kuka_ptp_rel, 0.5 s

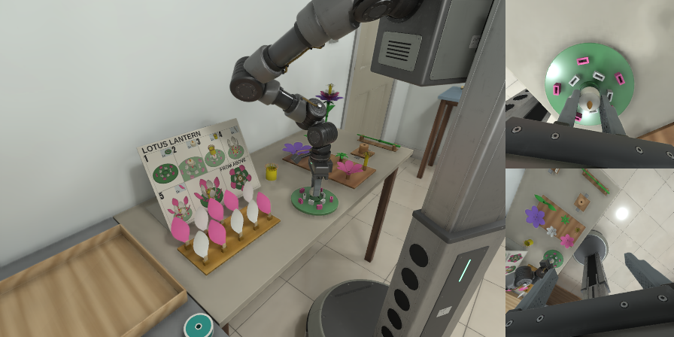R joints 138 27 -94 134 -71 43 -147, 341 -157 613, 0 0 -100, -20 -98 0, 110. L joints 50 34 -119 114 -51 -50 53, 231 230 53, 0 0 -100, 95 -30 0, 32. Torso joints 928. Base. Camera -531 703 623, 83 -26 -49, -30 -95 0

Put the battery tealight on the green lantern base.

R: PTP_REL {A1 0.00, A2 -0.03, A3 0.04, A4 0.08, A5 0.05, A6 -0.02, A7 0.14}
L: PTP_REL {A1 -0.76, A2 0.23, A3 -0.17, A4 -1.40, A5 2.68, A6 0.54, A7 -2.81}
L: GRIP(28.4)
